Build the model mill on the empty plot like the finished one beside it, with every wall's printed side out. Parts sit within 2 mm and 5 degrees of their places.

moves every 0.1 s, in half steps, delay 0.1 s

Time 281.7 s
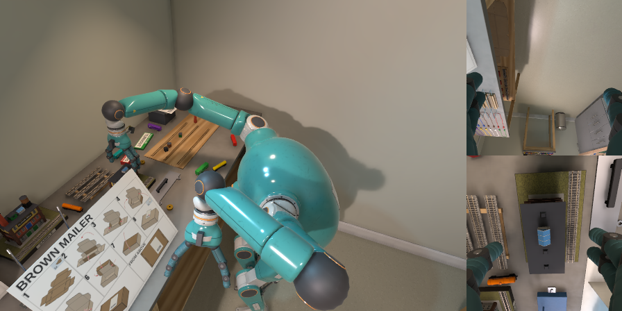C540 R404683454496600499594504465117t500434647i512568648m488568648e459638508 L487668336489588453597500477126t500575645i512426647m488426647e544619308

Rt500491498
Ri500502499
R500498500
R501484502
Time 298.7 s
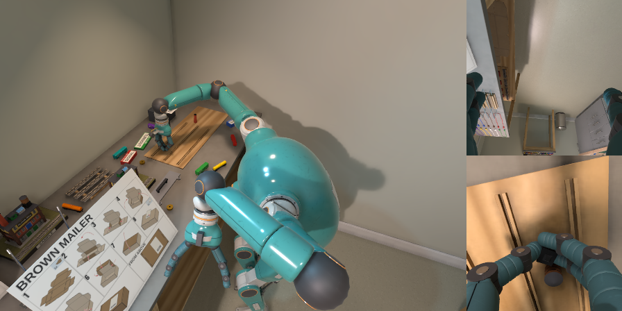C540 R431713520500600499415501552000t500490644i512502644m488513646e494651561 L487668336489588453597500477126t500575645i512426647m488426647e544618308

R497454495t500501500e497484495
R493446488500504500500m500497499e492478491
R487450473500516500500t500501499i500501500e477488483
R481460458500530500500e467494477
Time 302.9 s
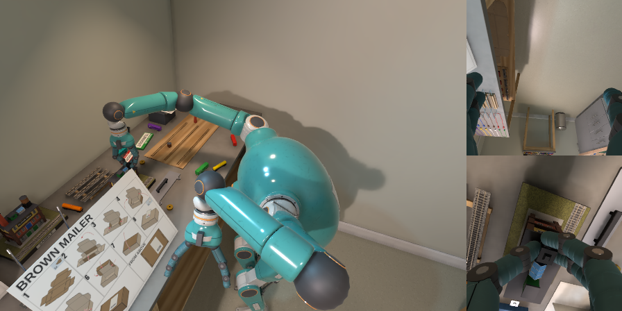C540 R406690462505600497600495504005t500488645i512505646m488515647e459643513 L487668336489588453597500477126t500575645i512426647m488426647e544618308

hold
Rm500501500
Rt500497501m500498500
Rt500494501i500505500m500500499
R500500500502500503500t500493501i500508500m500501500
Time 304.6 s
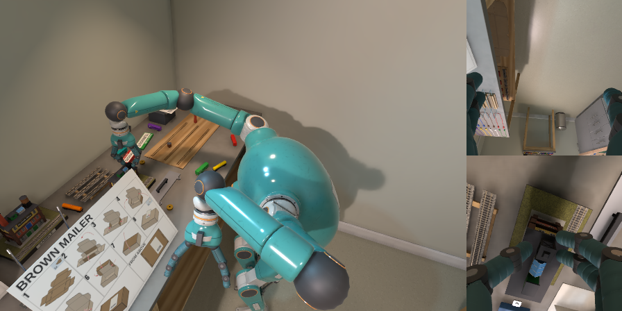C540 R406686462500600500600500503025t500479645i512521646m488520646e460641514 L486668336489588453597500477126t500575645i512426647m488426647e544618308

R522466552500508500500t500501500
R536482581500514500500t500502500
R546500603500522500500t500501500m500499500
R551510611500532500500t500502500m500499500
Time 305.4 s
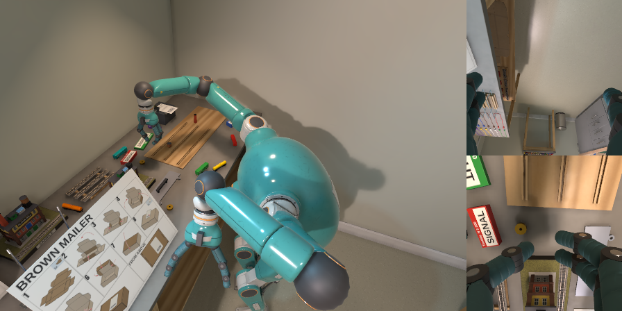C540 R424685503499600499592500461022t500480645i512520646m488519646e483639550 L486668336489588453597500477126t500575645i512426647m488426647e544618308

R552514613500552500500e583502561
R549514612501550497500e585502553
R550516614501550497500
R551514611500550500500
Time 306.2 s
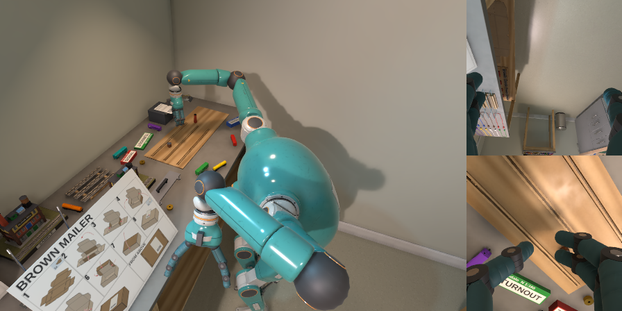C540 R446691553499600499538499408022t500480645i512520646m488519646e521640568 L487668336489588453597500477126t500575645i512426647m488426647e544618308

R551514611502548499500
R550514609500544500500
R547512604500538500500e543504503
R543514593502532499500
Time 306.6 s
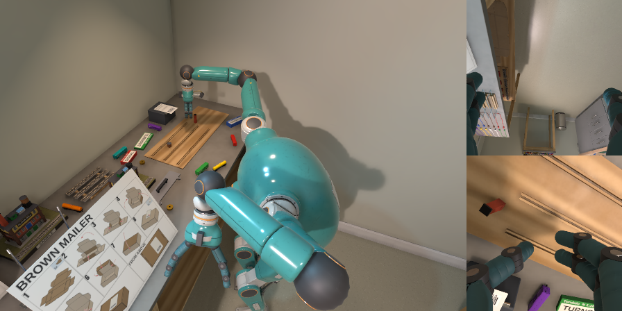C540 R457694577499600499506499400022t500480645i512520646m488519646e533640569 L487668336489588453597500477126t500575645i512426647m488426647e544618308

R534516577503524501500
R524522555502514499500
R515524535500506500500
R507516517
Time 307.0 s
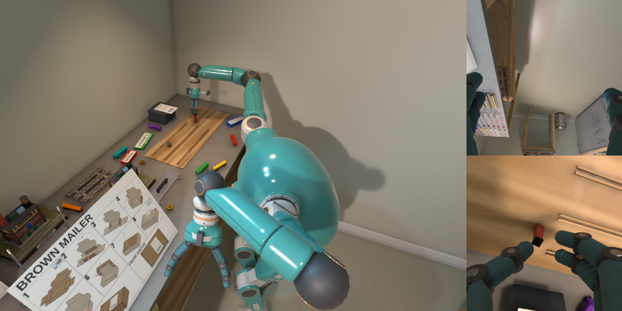C540 R463699590499600500494500400022t500480645i512520646m488519646e536640569 L487668336489588453597500477126t500575645i512426647m488426647e544618308

hold
R500500500
hold
R500502500
R498508501
R498516501502498499500
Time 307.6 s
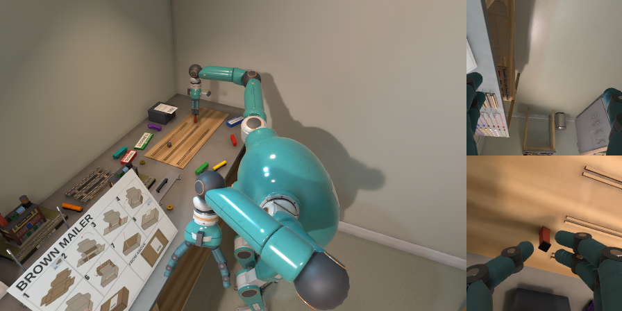C540 R463700591499600500494500400022t500480645i512520646m488519646e536640569 L487668336489588453597500477126t500575645i512426647m488426647e544618308

R497528499
R497536499
R498534501
R500526500
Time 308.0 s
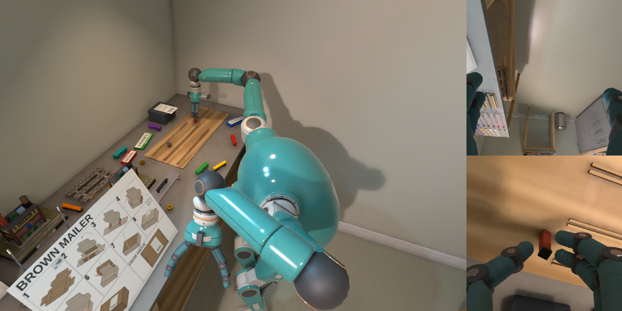C540 R463706591500600501494501400022t500480645i512520646m488519646e535640569 L487668336489588453597500477126t500575645i512426647m488426647e544618308

R500514500
hold
hold
Rt500504500i500497500m500496500
Rt500505500i500496500
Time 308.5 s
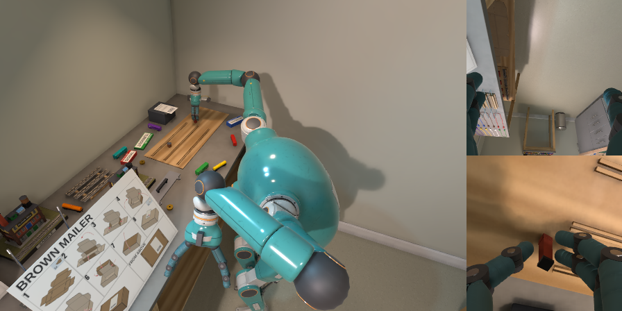C540 R463709591500600501494501400021t500480645i512519646m488518646e535640569 L487668336489588453597500477126t500575645i512426647m488426647e544618308

Rt500505500m500496500
Rt500505500i500496500m500495500
Rt500505500i500496500
Rt500505500i500496500m500495500
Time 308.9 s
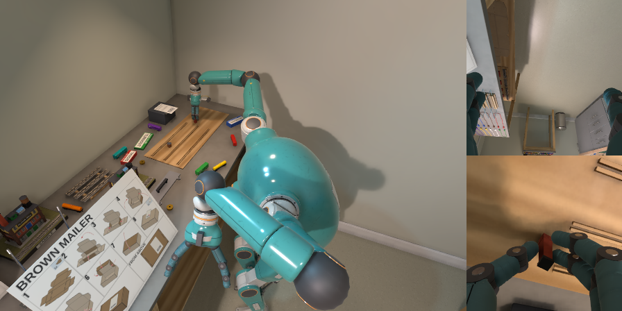C540 R463709591499600501494501400010t500487645i512515646m488513646e535640569 L487668336489588453597500477126t500575645i512426647m488426647e544618308

Rt500505500i500496500m500495500
Rt500500499i500496500m500499500
Rt500499500i500496501m500501500
Ri500496500
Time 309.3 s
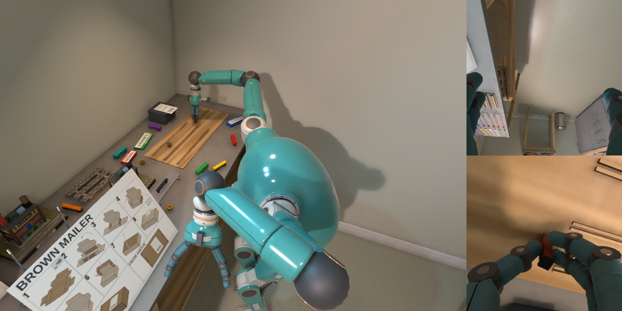C540 R463709591499600501494501400006t500488645i512510646m488512647e535640569 L487668336489588453597500477126t500575645i512426647m488426647e544618308

Ri500495500
Rt500501499i500499499m500498499
Rt500505498i500498499m500495498
Rt500508497i500496498m500493498
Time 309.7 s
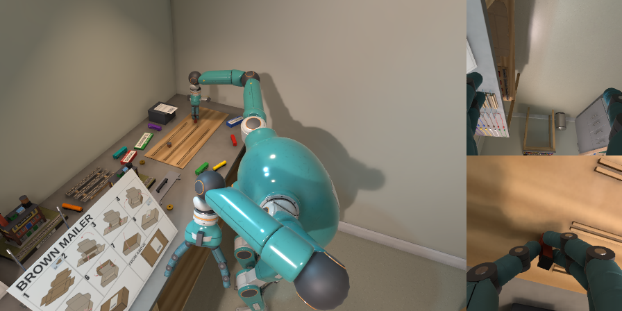C540 R463709591499600501494501400004t500488645i512507646m488512647e535640569 L487668336489588453597500477126t500575645i512426647m488426647e544618308

Rt500509497i500495498m500492498
Rm500492497
Rm500491497
Rm500490496
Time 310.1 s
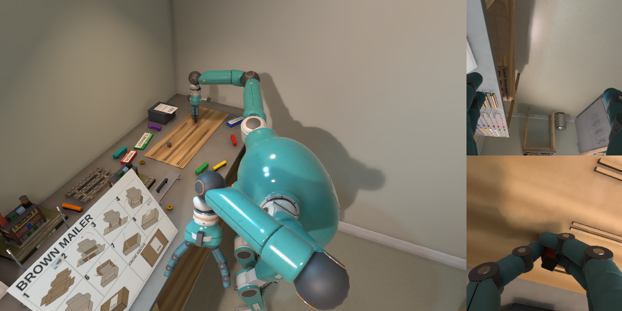C540 R463709591499600501494501400000t500491645i512503644m488512647e535640569 L487668336489588453597500477126t500575645i512426647m488426647e544618308

hold
R500498500t500505498m500492497
R500484500t500503499i500500501m500493498
R499466498t500502499i500501501m500494498
R495450487i500502501
R487440468t500501499m500495498
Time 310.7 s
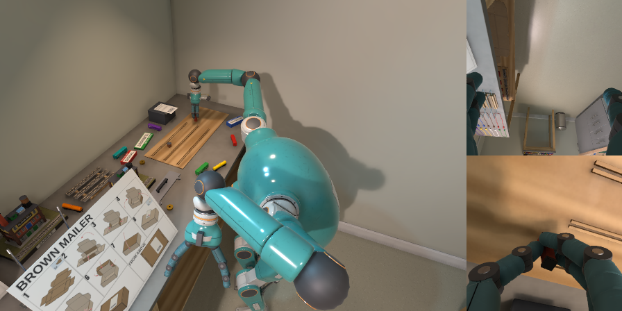C540 R462704591499600501494501400000t500490645i512503645m488512647e535640569 L487668336489588453597500477126t500575645i512426647m488426647e544618308

R473450435500498500500e485504502
R458466404i500501500e473506501
R452474390498498501500t500502500
R451478385497498499500
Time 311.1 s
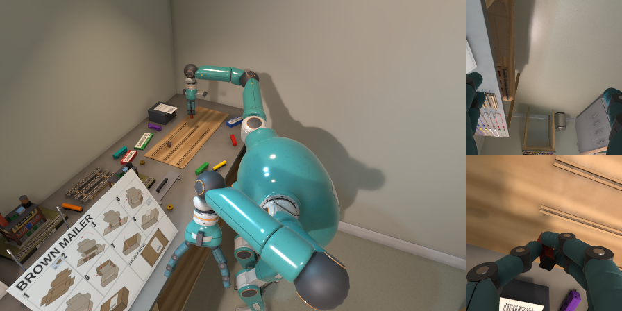C540 R456694575499600501496501400002t500489645i512505645m488512647e530640569 L487668336489588453597500477126t500575645i512426647m488426647e544618308

R451480385497498499500t500502500
R449480384498496501500i500501500
R450480386497496502500m500496499
R451480388496496500500
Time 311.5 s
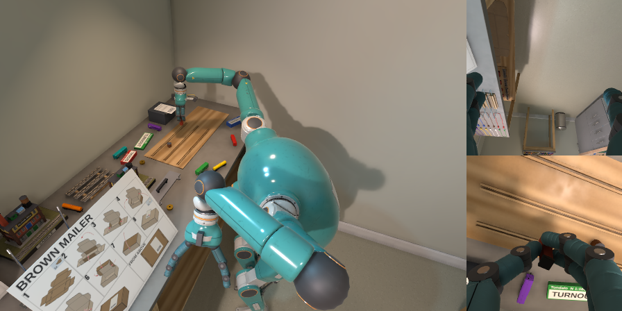C540 R445689549499600500498500400002t500489646i512505645m488512647e517640567 L487668336489588453597500477126t500575645i512426647m488426647e544618308

R451480388496496500500
R451478385497494502500e418494468
R451478385e418490461
R451478385497496502500e419488454
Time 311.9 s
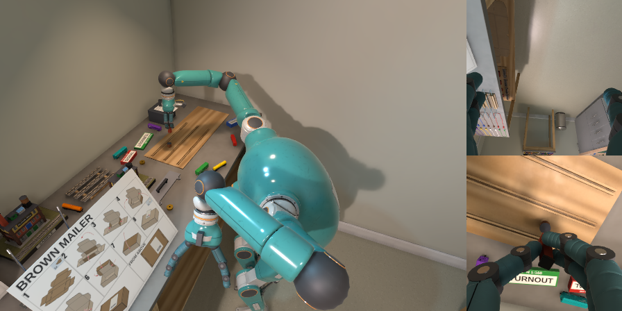C540 R435685524498600497502497400003t500489646i512506645m488511647e499639560 L487668336489587453597500477126t500575645i512426647m488426647e544618308

R451482388496496500500e417492446
R451480388496494500500e419490438
R450480386
R451480388498496501500
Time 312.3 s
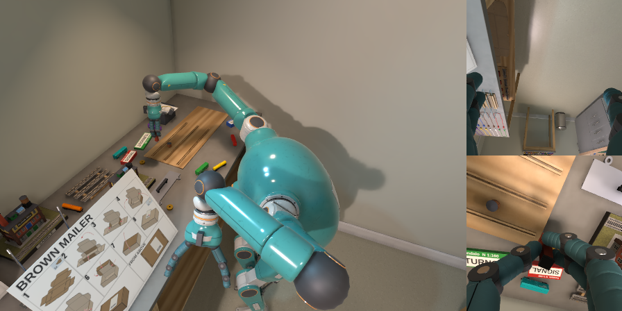C540 R424680499499600495505495400003t500489646i512506645m488511647e481637546 L487668336489587453597500477126t500575645i512426647m488426647e544618308

R451478385497496502500
R452480387497496502500
R451486388497496502500
R450490386497496502500
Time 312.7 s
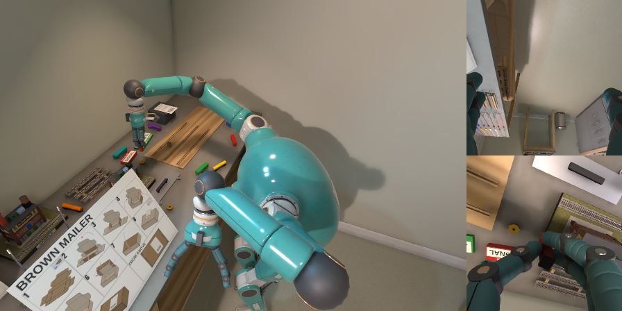C540 R414676474499600493508493401003t500489646i512506645m488511647e466636526 L487668336489587453597500477126t500575645i512426647m488426647e544618308

R452494390498496501500
R455500395499496503500
R462508409
R469514428498498501500
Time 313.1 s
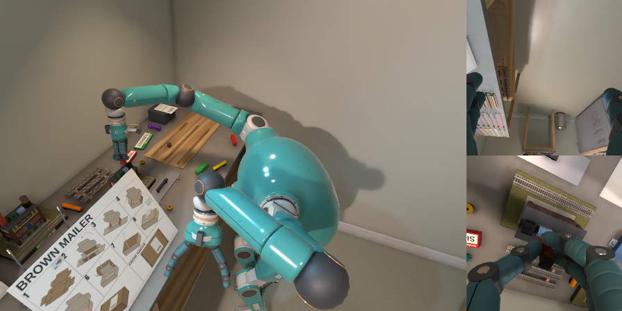C540 R404675450498600492511492401003t500489646i512506645m488511647e458636502 L487668335489588453597500477126t500575645i512426647m488426647e544618308

R481526458
R492532482
R498522497
R500508500499500503500
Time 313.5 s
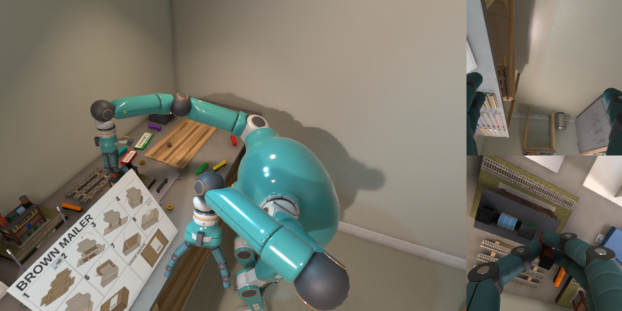C540 R401681442499600491511492401003t500489646i512506645m488511647e457639496 L486668336489588453597500477126t500575645i512426647m488426647e544618308

hold
hold
R497504499503502496500
R495510496506504494500
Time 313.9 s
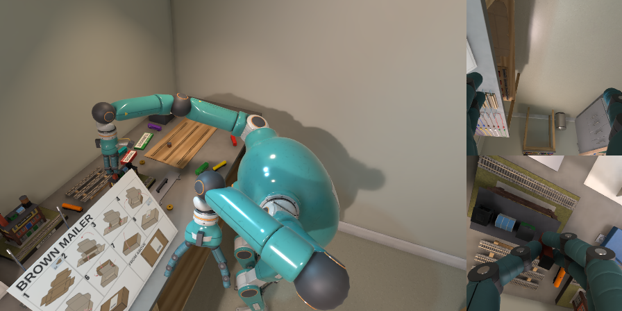C540 R401681442498600491511492401003t500489646i512506645m488511647e457639495 L487668336489588453597500477126t500575645i512426647m488426647e544618308

R497514495509506495500
R499514498507506496500
R500508500
R500502500502500499500
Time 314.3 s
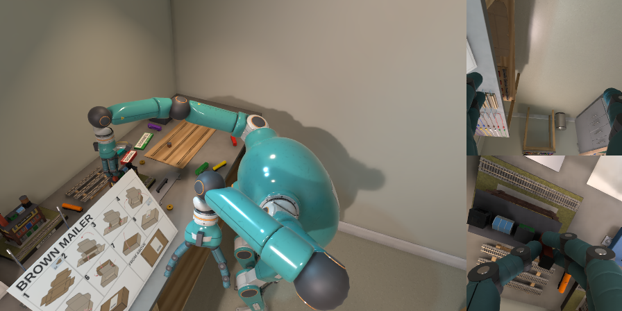C540 R400684442501600496507496400002t500489646i512506645m488511647e456640491 L487668335489588453597500477126t500575645i512426647m488426647e544618308

hold
hold
hold
hold
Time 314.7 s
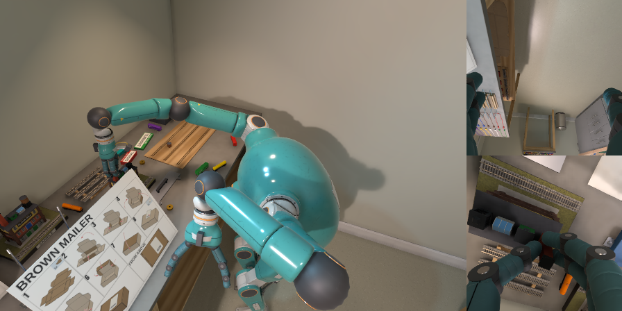C540 R400684442501600497507497400003t500489646i512506645m488511647e456640490 L487668336489588453597500477126t500575645i512426647m488426647e544618308

Rt500501499m500497499
Rt500501500m500499500
Rt500499500i500501500m500501500
Rt500498500i500503500m500502500
Rt500496500i500504500m500504500
Rt500495500i500505500m500505500
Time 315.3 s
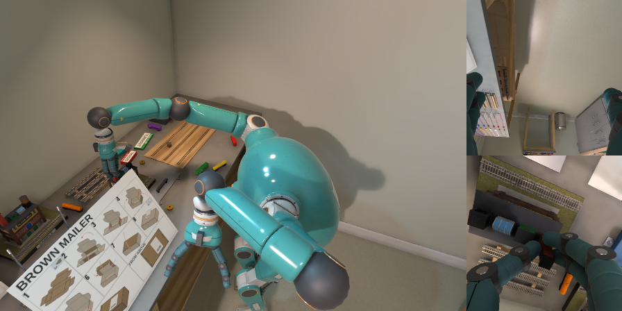C540 R400684442501600497507497400007t500487646i512508645m488513647e456640490 L487668336489588453597500477126t500575645i512426647m488426647e544618308

Rt500493500i500510501m500506500
Ri500509501
Ri500507501
Rm500501499
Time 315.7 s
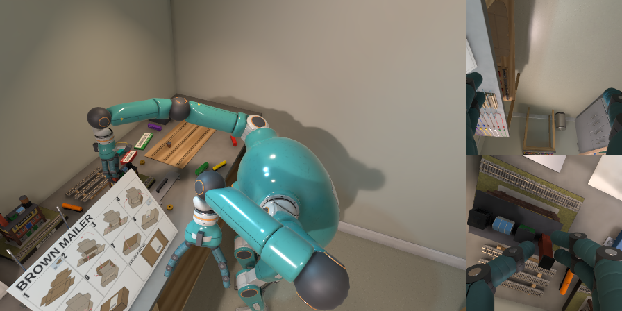C540 R400684442501600497507497400021t500480646i512517646m488519647e456640490 L487668336489588453597500477126t500575645i512426647m488426647e544618308

Ri500502500
hold
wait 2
R500484500
R501466502
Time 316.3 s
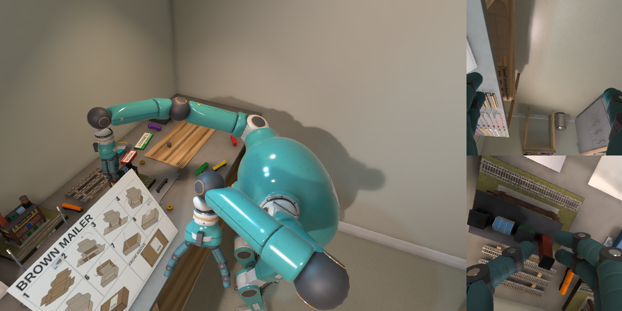C540 R400683442502600497507497400022t500480646i512519646m488519646e457639490 L486668336489588453597500477126t500575645i512426647m488426647e544618308

R506450515
R514448533499502498500
R525468564500504500500
R536500592500504500500t500498499i500502500m500502500
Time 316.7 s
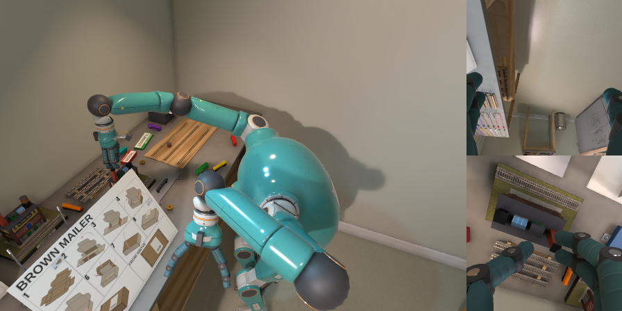C540 R403673449501600497506497400022t500480646i512519646m488519646e458634497 L487668335489588453597500477126t500575645i512426647m488426647e544618308

R541526610502506499500e523506631
R545536612502508499500t500498500i500502500m500502500e535508627
R546544610502510499500t500496500i500504500m500504500
R545544608500512500500
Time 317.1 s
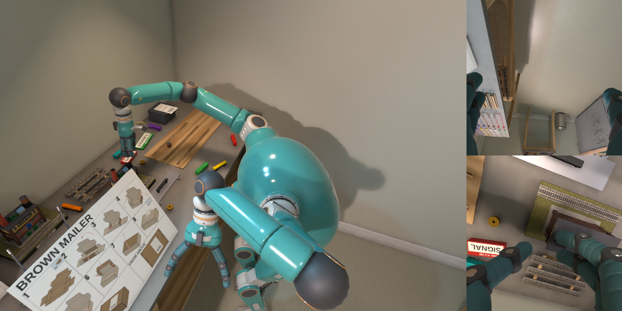C540 R412680473501600498500498400027t500477645i512521646m488522646e465637525 L487668336489588453597500477126t500575645i512426647m488426647e544618308

R545544612500512500500
R545544612502510499500
R544544611502510499500
R543544609502510499500
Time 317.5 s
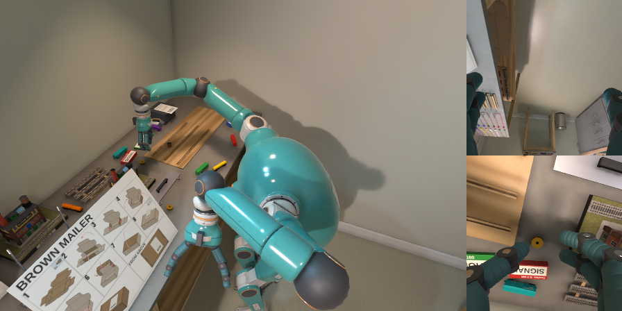C540 R421690497500600498492498400032t500475645i512524646m488524646e479641546 L487668336489588453597500477126t500575645i512426647m488426647e544618308

R543544609502512499500
R542542607502512499500
R537538594502508499500
R532538581502506499500
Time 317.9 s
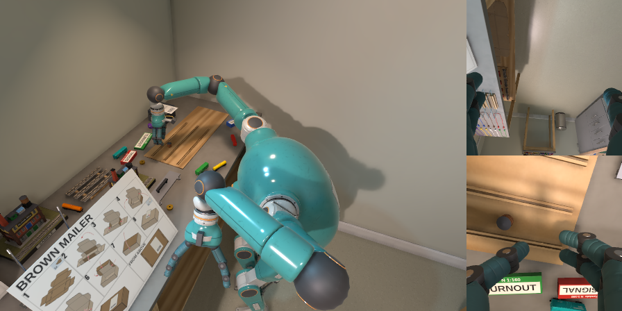C540 R430699520500600499484499401032t500475645i512524646m488524646e495643559 L487668336489588453597500477126t500575645i512426647m488426647e544618308

R523536558500504500500
R516534537500502500500
R506524519
hold
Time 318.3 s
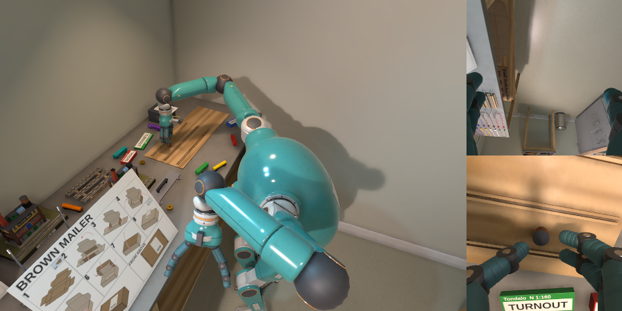C540 R434706529500600499482499402032t500475645i512524646m488524646e502644563 L487668336489588453597500477126t500575645i512426647m488426647e544618308

hold
hold
R501512502
R501526502
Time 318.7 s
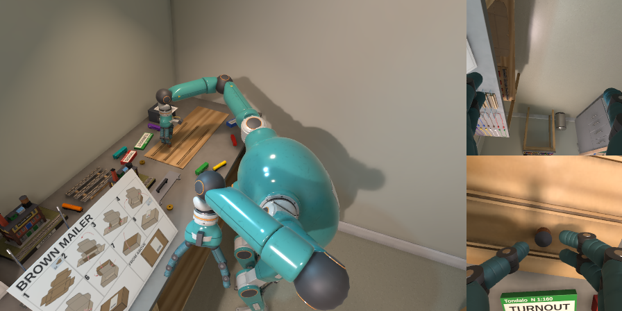C540 R434707530500600499482499402032t500475645i512524646m488524646e502644563 L487668336489588453597500477126t500575645i512426647m488426647e544618308

R500534500
R500534500
R500522500
hold
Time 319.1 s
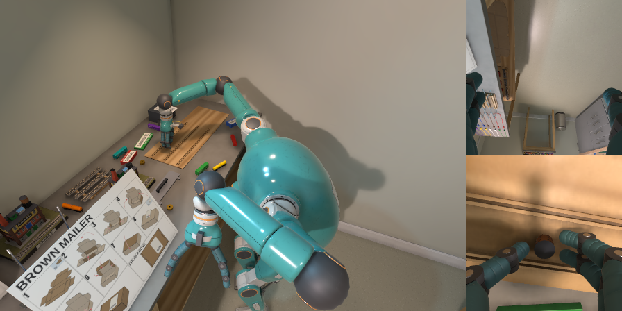C540 R434714530500600499482499402032t500475645i512524646m488524646e501646563 L487668336489588453597500477126t500575645i512426647m488426647e544618308

hold
Rt500504500i500496500m500496500
Ri500495500
Rt500504500m500495500
Rt500504500i500495500m500495500
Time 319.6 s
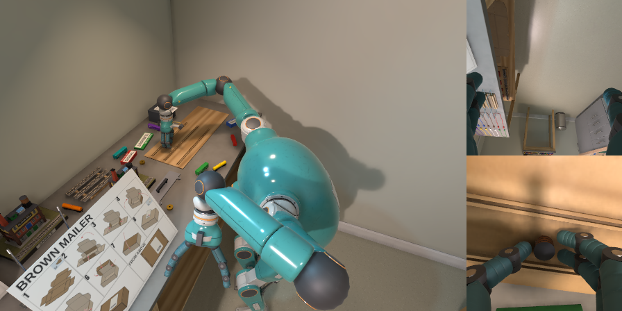C540 R434714530500600499482499402025t500478645i512520647m488521646e501646563 L487668336489588453597500477126t500575645i512426647m488426647e544618308

Rt500504500i500495500m500495500
Rt500504500i500495500m500495500
Rt500504500i500495500m500495500
Rt500504500i500495500m500495500
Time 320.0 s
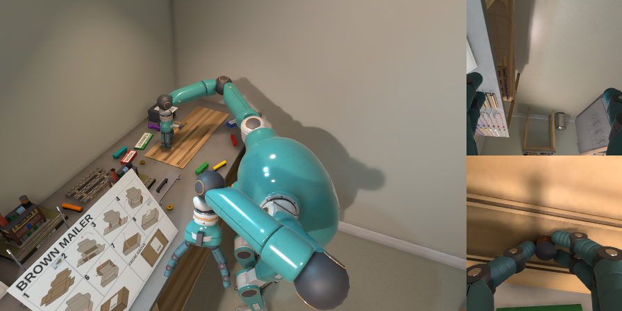C540 R434714530500600499482499402015t500483645i512515647m488515647e501646563 L487668336489588453597500477126t500575645i512426647m488426647e544618308

Rt500499500i500498500m500495500
Rt500502499i500498499m500499499
Rt500507497i500496498m500496498
Rt500511496i500494497m500495497
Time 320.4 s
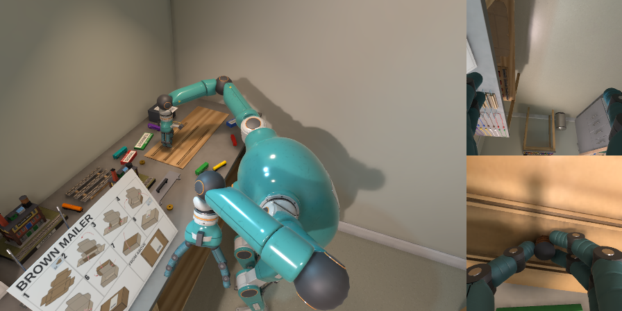C540 R434714530500600499482499402014t500483645i512513647m488514646e501646563 L487668336489588453597500477126t500575645i512426647m488426647e544618308

Rt500508497i500495498m500496498
Rm500495498
hold
Ri500495498m500494498
Rt500507498
R500498500i500494498
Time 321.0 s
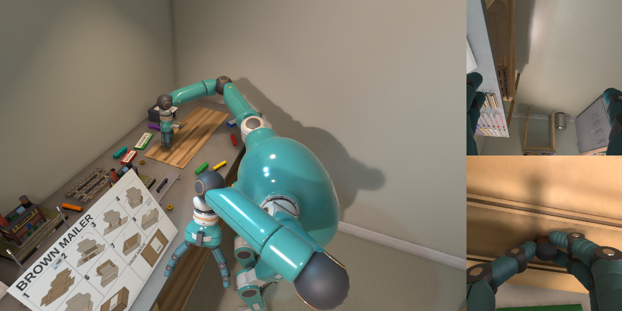C540 R434714530500600499482499402012t500484645i512513646m488514646e501646563 L487668336489588453597500477126t500575645i512426647m488426647e544618308

R500486500
R499468498t500508497e500484496
R497450490m500493498e496482493
R491438475500498500500
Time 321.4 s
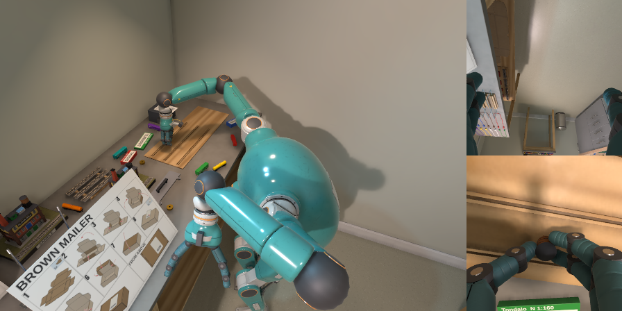C540 R433707529500600499482499402012t500485645i512513646m488514646e501643563 L487668336489588453597500477126t500575645i512426647m488426647e544618308

R479442446502496499500
R464446415500492500500
R457456398499488498500t500509497i500493498
R456458394498486501500
